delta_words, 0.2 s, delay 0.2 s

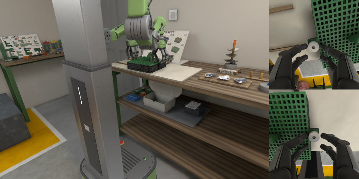R 165 290 1174, 0 100 -1, 75 -1 -67, 36, tips 18 -26 147, 18 26 146, -18 26 147, -18 -25 146. L -35 290 1349, 0 100 -1, 57 -1 -82, 35, tips 19 26 146, 18 -26 146, -18 -26 146, -18 26 146. Base. Camera 1180, -2 40 92, 100 6 0

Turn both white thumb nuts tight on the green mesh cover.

R right 2 near 2 ccw 11 open 1t500500500i500501500m500500500r500500500 L right 3 up 1 near 3 ccw 11t500500500i500500500m500500500r500500500 B500500500
